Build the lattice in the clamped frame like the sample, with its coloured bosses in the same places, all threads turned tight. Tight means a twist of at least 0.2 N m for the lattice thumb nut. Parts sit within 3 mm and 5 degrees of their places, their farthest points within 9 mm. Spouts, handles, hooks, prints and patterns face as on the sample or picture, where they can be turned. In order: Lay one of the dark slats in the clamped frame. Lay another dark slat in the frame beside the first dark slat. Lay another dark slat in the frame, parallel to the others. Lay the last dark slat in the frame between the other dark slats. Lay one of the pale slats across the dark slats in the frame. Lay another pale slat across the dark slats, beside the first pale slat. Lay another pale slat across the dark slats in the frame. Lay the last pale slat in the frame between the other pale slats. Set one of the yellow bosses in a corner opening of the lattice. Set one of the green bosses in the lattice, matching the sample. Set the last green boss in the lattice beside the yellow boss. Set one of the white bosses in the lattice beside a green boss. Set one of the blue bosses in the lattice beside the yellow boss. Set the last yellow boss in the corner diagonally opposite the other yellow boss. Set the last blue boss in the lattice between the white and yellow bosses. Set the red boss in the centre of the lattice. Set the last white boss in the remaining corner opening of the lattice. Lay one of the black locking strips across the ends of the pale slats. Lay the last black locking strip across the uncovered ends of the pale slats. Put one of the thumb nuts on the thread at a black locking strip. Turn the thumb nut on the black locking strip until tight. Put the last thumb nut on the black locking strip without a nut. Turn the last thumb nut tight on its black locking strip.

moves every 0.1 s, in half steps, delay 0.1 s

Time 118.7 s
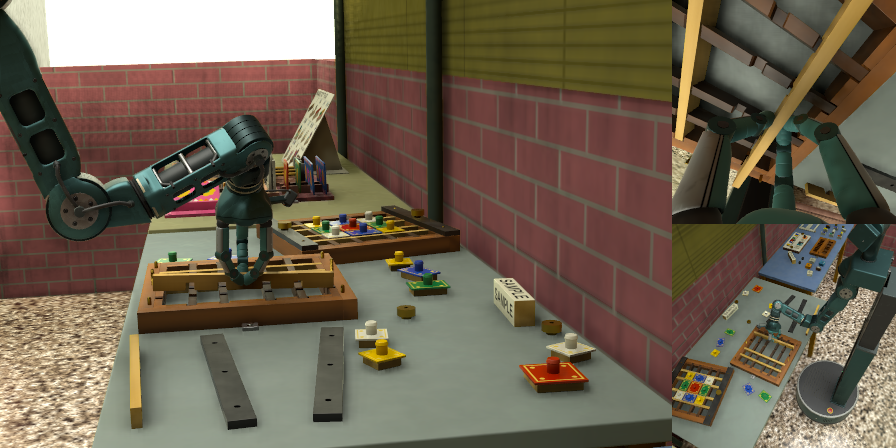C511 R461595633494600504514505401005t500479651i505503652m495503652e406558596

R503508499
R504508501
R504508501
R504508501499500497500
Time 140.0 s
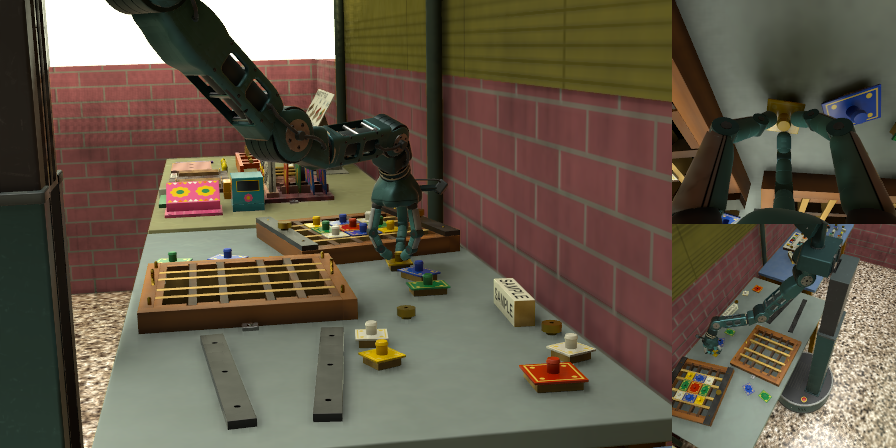C511 R529603704500600500471500404020t500482652i516509652m484509652e477538640

Rt500504500i497498500m504498500
R500502500
Rt500499500m501500500
Rt500503497i494497496m506497496
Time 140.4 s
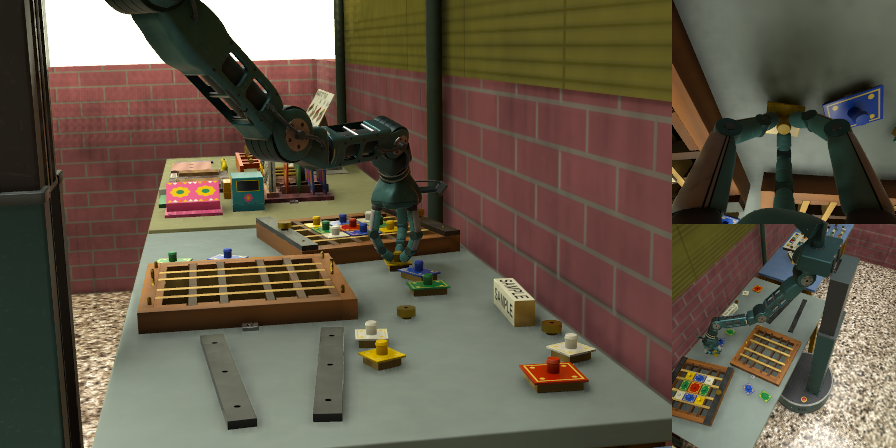C511 R529603704500600500472500404016t500484652i514508652m486508653e478538640

Rt500507496i490494494m510494494
Rt500508496i490494494m510494494
R500496500
R500484500
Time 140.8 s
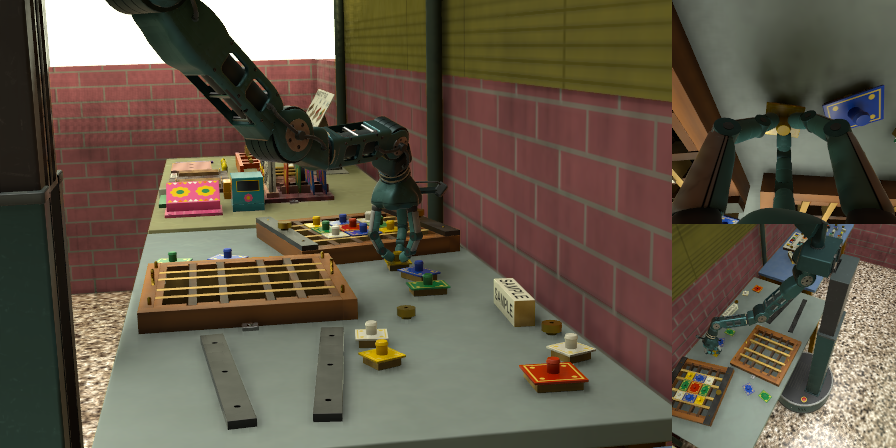C511 R529603704500600500472500404013t500485651i513507651m487507651e478538640

R500472500
R498454496
R494442494
R485442483
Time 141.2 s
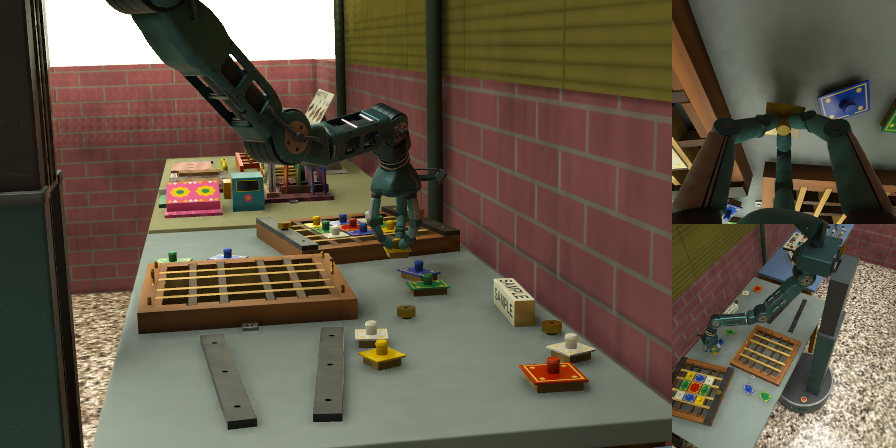C511 R529594703501600500472501404013t500485651i513507651m487507651e477539639

R471452468500498500500
R457466450
R444478436499498502500
R435490428499498502500
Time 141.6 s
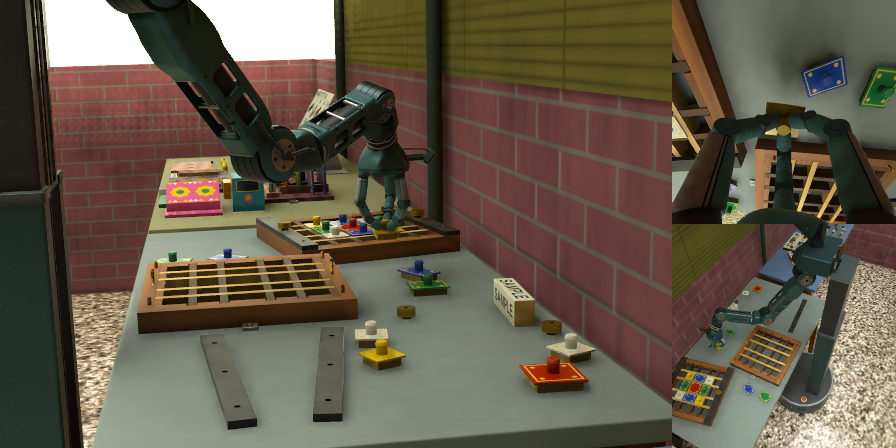C511 R520586693501600501473501404013t500485651i513507651m487507651e470548632

R431498423499496502500
R431500423
R431500423
R431500423499498502500
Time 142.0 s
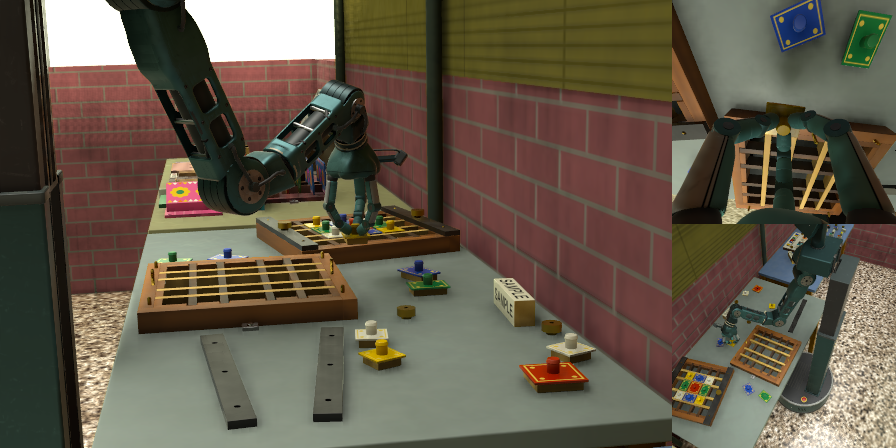C511 R505585677501600501474501403013t500485651i513507651m487507651e457557618

R431502423
R431502423497496501500
R431502423
R433504424497498501500
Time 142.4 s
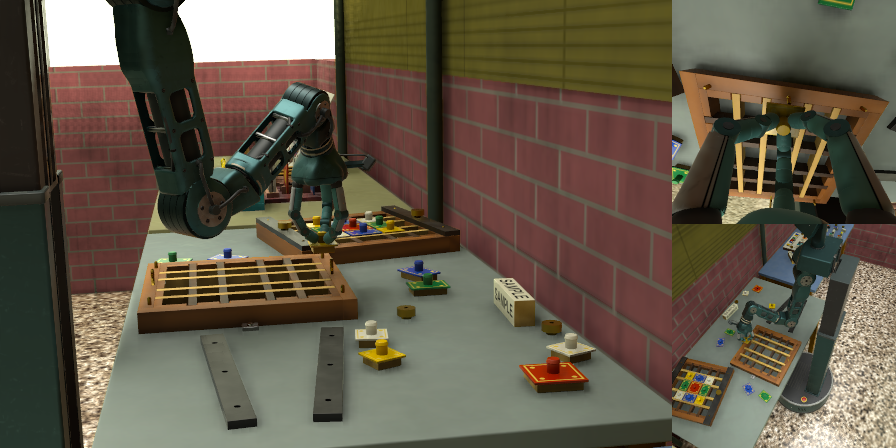C511 R490585660501600500477501403013t500485651i513507651m487507651e443562605

R435508428
R444518439499498502500
R459526453499498502500
R477530473
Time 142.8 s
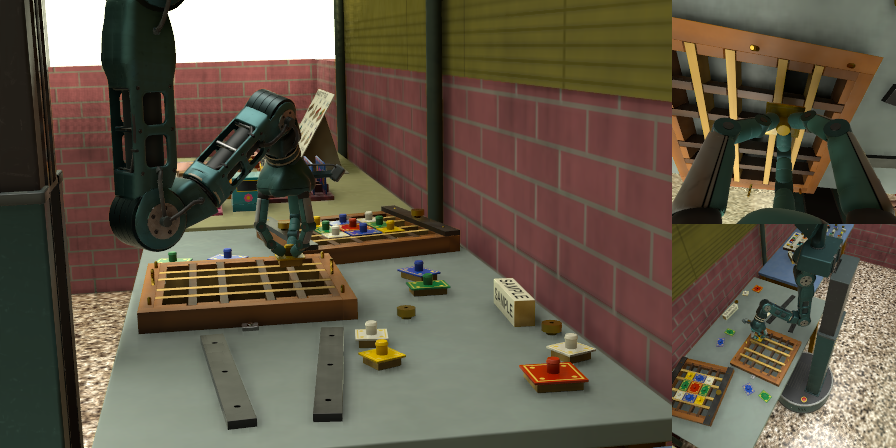C511 R478588646501600500478500403013t500485651i513507651m487507651e429562592

R491528489
R498518496
R500506500
hold
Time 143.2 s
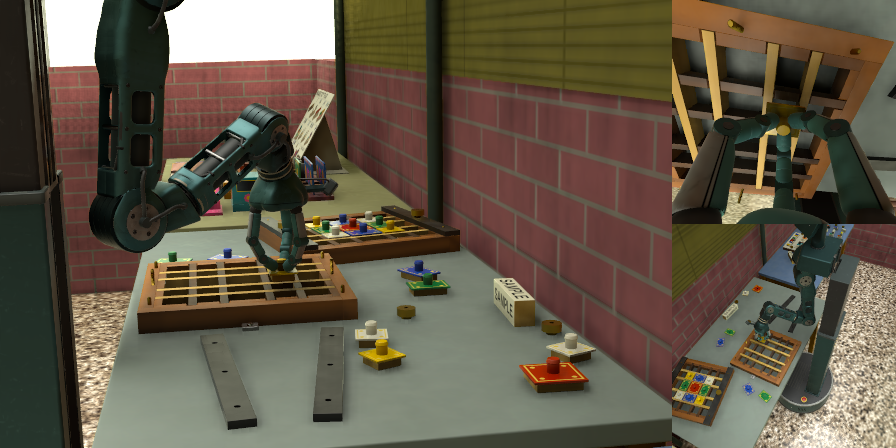C511 R476592645501600500478500402013t500485651i513507651m487507651e425562589

hold
R500500500
R500504500501500498500
R499510497499500497500
R499512497499500497500
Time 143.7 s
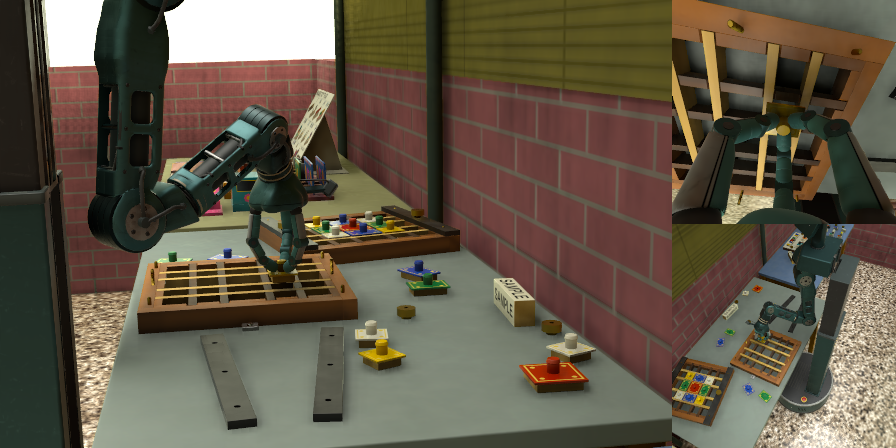C511 R476593644502600500478500402013t500485651i513507651m487507651e425562589

R500510500
R500508500t500506498
R500510500
R500510500
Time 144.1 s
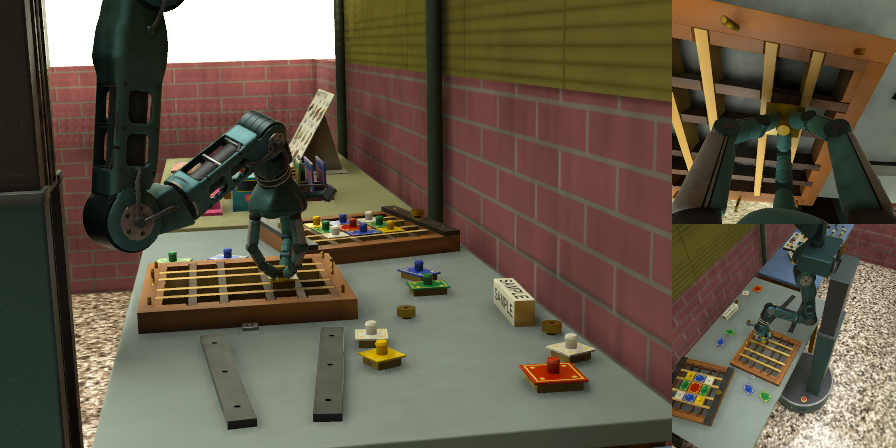C511 R476596644502600500478500403013t500484651i513507651m488507651e424561588

R500512500
R500512500
R500510500
R500506500
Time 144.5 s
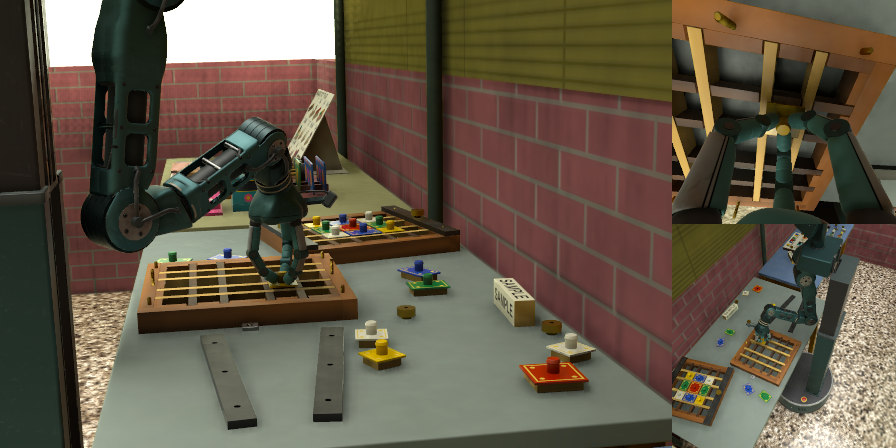C511 R476598644502600500478500403013t500484651i513507651m488507651e423561587

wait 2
Rt500504498i493496496m506496497
Rt500501499i498499499m502499499
Rt500499500i501500500m499500500
Rt500499500i501501500m499501500
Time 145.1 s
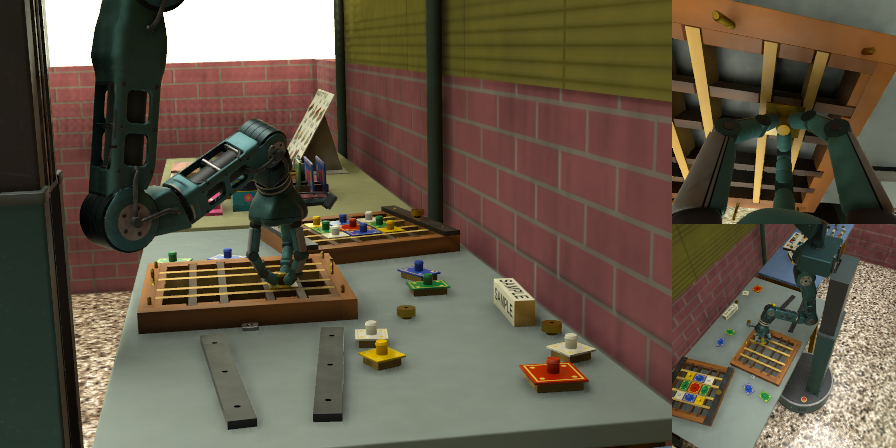C511 R476598644502600500478500403015t500483651i514508651m487508651e423561587

Rt500498500i502501500m498501500
Rt500497500i502501500m498501500
Rt500497500i502501500m498501500
Rt500497500m498501500
R500498500m498501500
R500486500
R503472499i501501500
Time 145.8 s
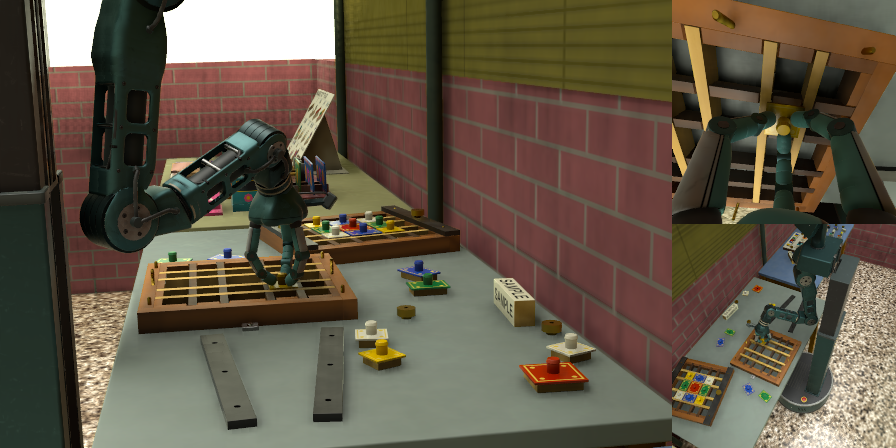C511 R476598644502600500478500402022t500479651i516509651m484509651e423561587

R511464502500502500500t500499501i502501501m498501501
R523464506500506500500i502501501
R547474509500512500500i502501501m498501501
R565486514500516500500
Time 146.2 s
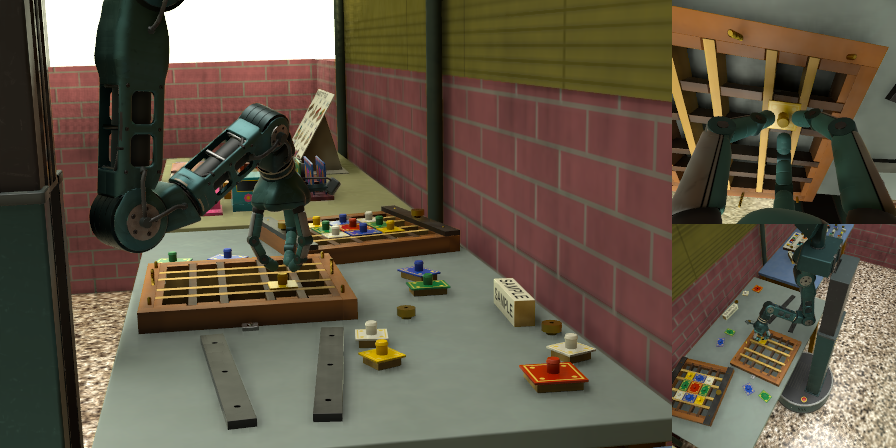C511 R480590645503600500475500403025t500478652i518510652m482510652e429562593

R582496518499520502500
R592502520499522502500
R597506521502524501500
R598508519503524499500
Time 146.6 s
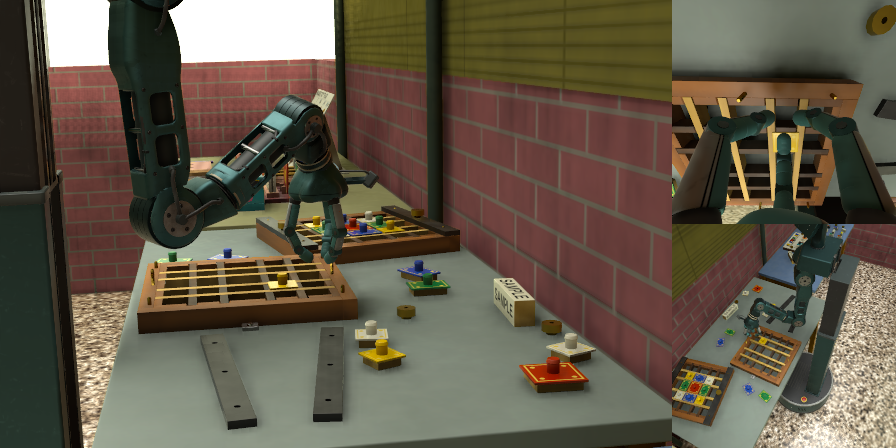C511 R498590649501600499460500408026t500478652i518511652m482511652e443562603

R598508519501522498500
R597508521501522498500
R597510521500522500500
R592512520500522500500
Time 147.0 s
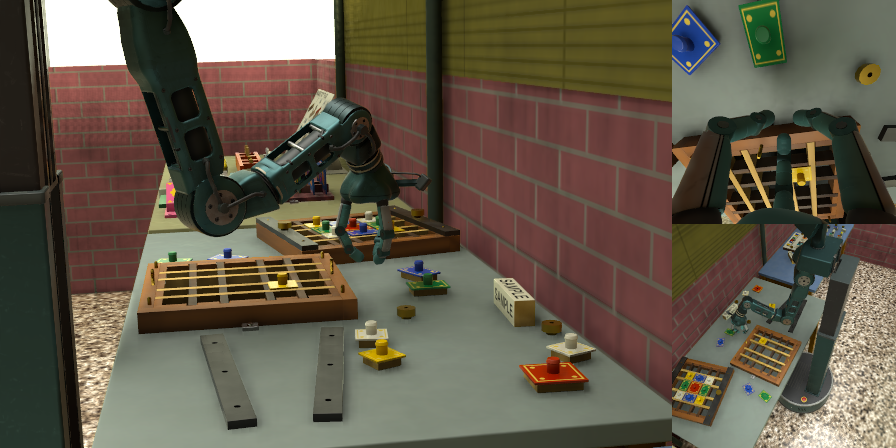C511 R520592654500600500445500417026t500478652i518511652m482511652e458558610

R580510517500520500500
R563508513501516498500
R544510510499510497500
R529512507499506497500
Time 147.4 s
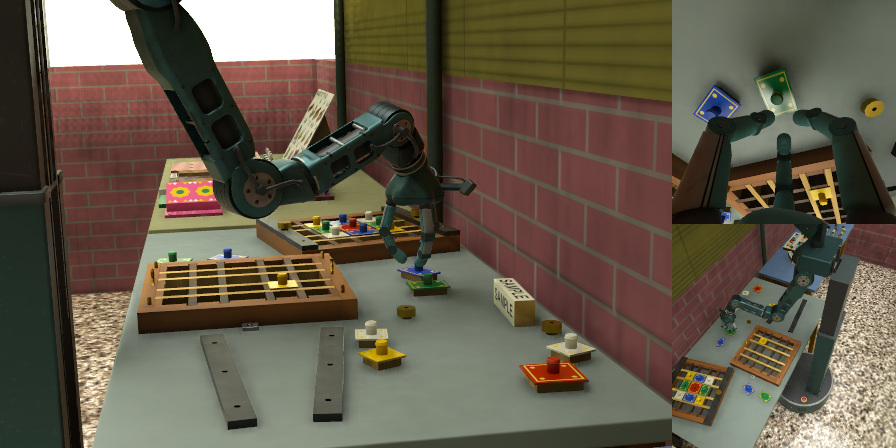C511 R536594657499600500434499425026t500478652i518511652m482511652e469554615

R514508504
hold
hold
hold
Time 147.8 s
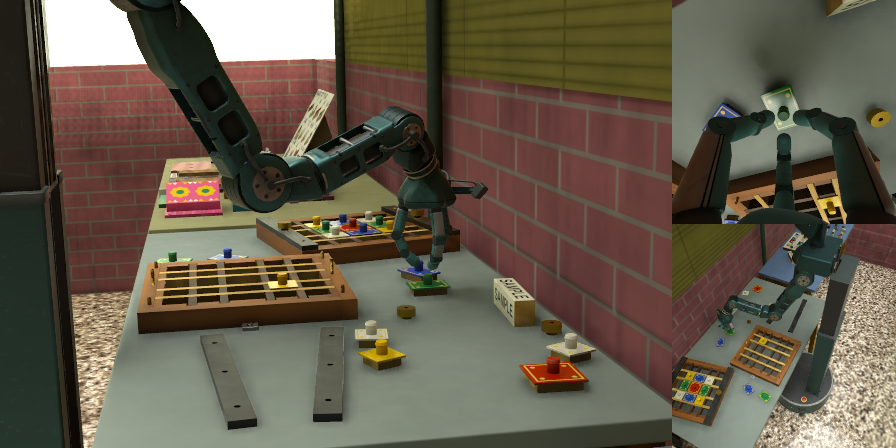C511 R539596658500600499433500426026t500478652i518511652m482511652e470553616

hold
R500510500502500501500
R499520502
R500526500
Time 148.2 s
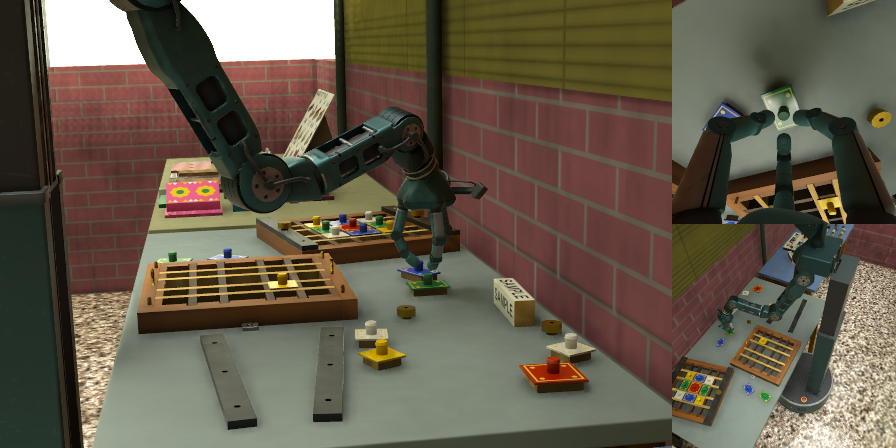C511 R539597658500600500433500426026t500478652i518511652m482511652e469553615

R500524500t500502500i498499500m501499500
R500518500i497498499
R500514500t500505498i493496497m506496498
R500508500t500504500i497498500m503498500
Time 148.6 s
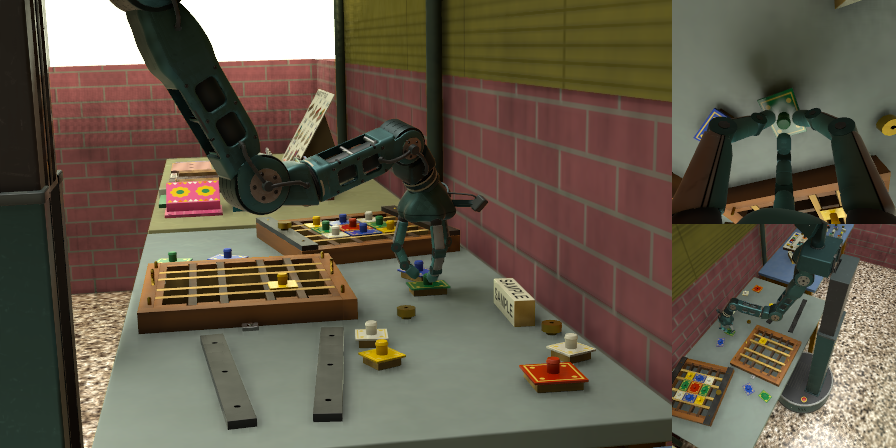C511 R539602658500600500433500426023t500480652i517510652m482510652e469554615

R500506500t500506501i498499501m505497501
Rt500502501i503502501m502499501
Rt500496500m503498500
R500502500t500502498i495497498m503498498
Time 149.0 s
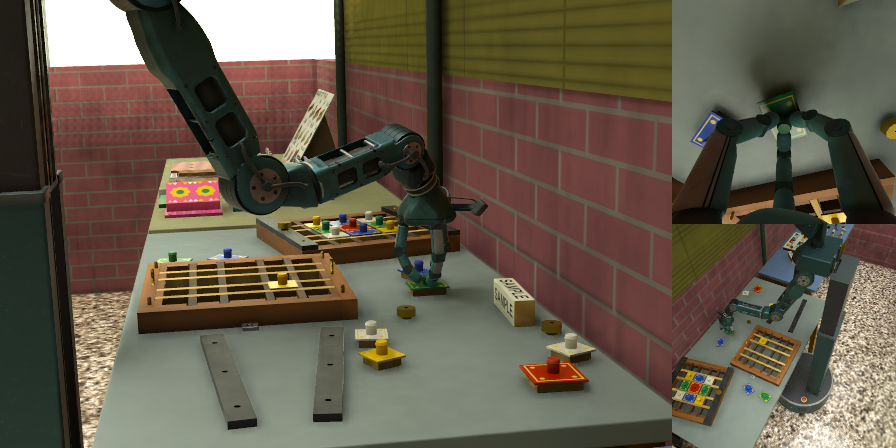C511 R539603658500600500433500426017t500484653i515509652m486508653e469554615

Rt500507497i490494496m507496496
Rt500512496i486492494m510494494
Rt500507497i492495496m506496496
R500496500
